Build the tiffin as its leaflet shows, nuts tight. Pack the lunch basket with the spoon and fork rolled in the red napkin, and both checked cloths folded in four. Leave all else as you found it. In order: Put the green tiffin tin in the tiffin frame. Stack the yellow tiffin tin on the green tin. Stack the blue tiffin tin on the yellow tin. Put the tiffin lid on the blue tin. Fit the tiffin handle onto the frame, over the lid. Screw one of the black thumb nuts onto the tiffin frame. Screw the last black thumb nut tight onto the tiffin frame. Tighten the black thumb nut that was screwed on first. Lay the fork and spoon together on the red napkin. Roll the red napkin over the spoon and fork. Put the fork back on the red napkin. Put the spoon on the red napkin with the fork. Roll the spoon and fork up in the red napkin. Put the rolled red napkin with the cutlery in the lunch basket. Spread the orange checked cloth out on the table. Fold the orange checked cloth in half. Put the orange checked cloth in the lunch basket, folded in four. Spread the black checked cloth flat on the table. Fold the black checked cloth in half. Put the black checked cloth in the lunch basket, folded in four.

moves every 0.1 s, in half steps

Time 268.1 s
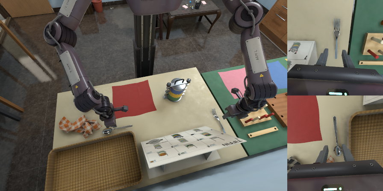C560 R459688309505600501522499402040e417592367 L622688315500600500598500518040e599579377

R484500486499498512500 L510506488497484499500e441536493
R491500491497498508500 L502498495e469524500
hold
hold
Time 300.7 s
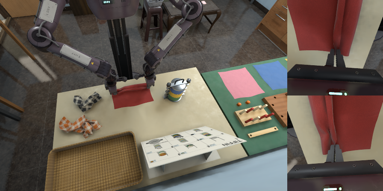C560 R450711370500600501523501403008e387604378 L510712384500600500477500597013e559594414

R502496486 L503496487
R504494485 L501494484
R505492484 L503492483
R506488486 L504488485
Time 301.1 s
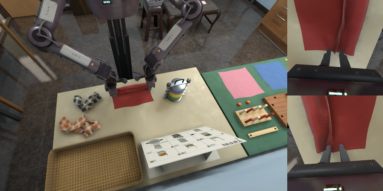C560 R451710366500600501523501403024e388604378 L511710380500600500477500597024e558593414

R504478489 L502478490
R500468496500500500516 L503470496500500500516
R499462507 L499462507
R497460517 L495458516e512472501
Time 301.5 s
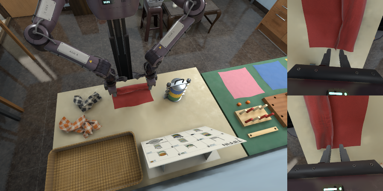C560 R451703366500600501523501403024e387601377 L511703380500600500477500597025e560590414

R495458521e487480495 L495458521
R493458521e488478495 L495458521
R495458521 L495458521
R496462520 L496462520
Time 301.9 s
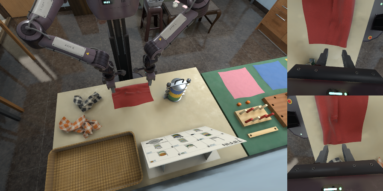C560 R450694370500600500523500403040e383597376 L510694384500600500477500597040e563584415

R497476513 L497476513
hold
hold
L501500502
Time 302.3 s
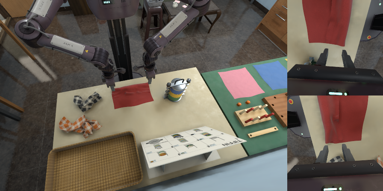C560 R450692371500600501523501403040e382596376 L510692385500600500477500597040e564583416

R499498503498496501505 L502498504500504500505
R496494504498478501500 L501496506500528500500
R493488504500460500500 L501494511500554500500
R492488502501452497500 L501492511500566500500
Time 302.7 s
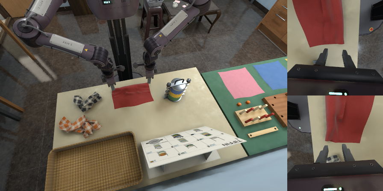C560 R449691371500600500543500410041e382594376 L510692387500600500505500600045e564581416

R490488503499450498500 L501492511500568500500
R491488504500450500500 L501492511500568500500e494474492
R491488504500450500500 L504492512500568500500
R491490504500450500500 L503492510500568500500e503490501
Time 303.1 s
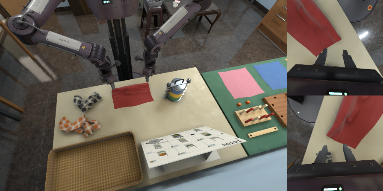C560 R447689372500600500574500433045e380591376 L511690388500600500554500584045e564576415

R491488504500450500500 L501492511500566500505e507500505
R493488504500450500500 L503494510498562501500e507496505
R491488504500448500505e500480496 L503494510497558504500e511498513
R488488504500446500500 L502494508497554504500
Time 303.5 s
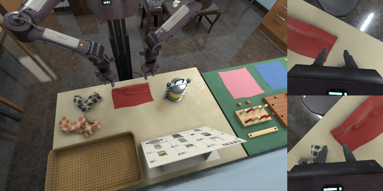C560 R445686372500600500594500467045e378587375 L511689390499600499586502550050e566576417

R489488501498444501500e496488500 L502496508496554504500e513502513
R488490504500440500500e496484500 L500496509497554504500e516510514
R487488502500438500500 L502494508497554504500
R485488501500438500500 L502496508497554504500
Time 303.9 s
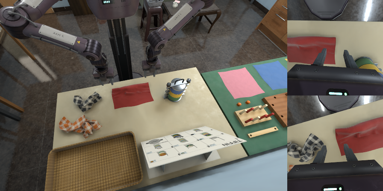C560 R442684372500600500599500513050e377583375 L512688391495600498599505511050e569576420

R484490503500438500500 L502496508496554502500e513506513
R486488503500438500500 L500494509496554504500
R487488502500438500500 L501496511496554504500
R487488502500436500500 L503498505493554504500e512502514
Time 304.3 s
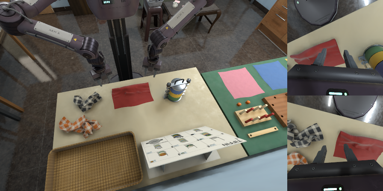C560 R439682372500600500582500557050e374580376 L512687393491600497595507469050e572576423

R487490502500436500500 L502500504491554504500
R490494503500438500500 L500502504489552505500e513504518
R492496502500438500500e499484498 L499502503489552505500
R492496502500436500500e504482498 L501500502490554507500e520510526
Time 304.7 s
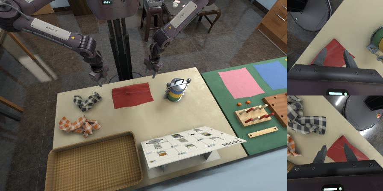C560 R437681372500600500545500589050e373576376 L512688393486599494574507434050e575576427

R492496502500436500500 L502500504488554508500
R490496503500438500500 L501502506487554506500
R490496503500438500500 L500500504489554505500e511506517
R492496502500438500500 L499500503489554505500e509514518
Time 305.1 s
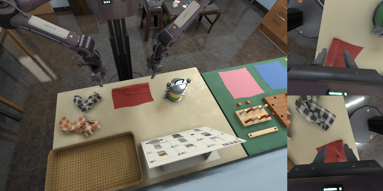C560 R435680372500600500499500600050e372573376 L512688394478597493541503409050e578578433

R492496502500442500500 L500500504489550505500
R495498503500464500500 L499500503493530504500
R496500502500488500500 L499500503
R498498501
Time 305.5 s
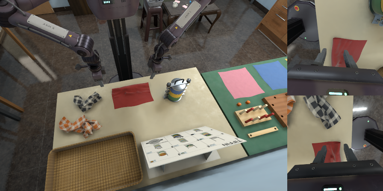C560 R435680372500600500476500597050e372572377 L512689394475597494523500403050e579579435

hold
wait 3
L498498501
hold
hold
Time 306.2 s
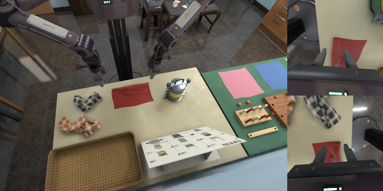C560 R435680372500600500477500597050e372572377 L512688394475597494523500403050e579579435

L501498502
hold
R502506504501500493506 L499504503498500505506
R507518505505500479500 L498512501495500518500
R510526506507500470500 L498516501494500525500
